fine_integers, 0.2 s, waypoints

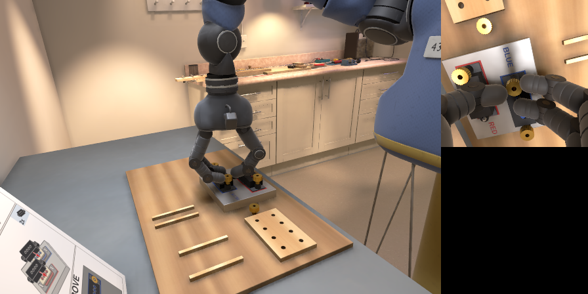R 577 -150 54, 1 0 -100, 97 -24 1, 9, tips 0 -20 159, 15 15 161, -15 10 160. Camera 749 333 319, -30 -89 -36, -94 34 -6
57651,-15038,5449,24734,19288,44,942,0,-1953,15866,1517,1505,16062,-1517,972,15995

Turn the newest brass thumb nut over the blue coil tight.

57603,-15038,5412,25089,18828,37,475,0,-1502,15666,1517,1106,15863,-1517,875,15846
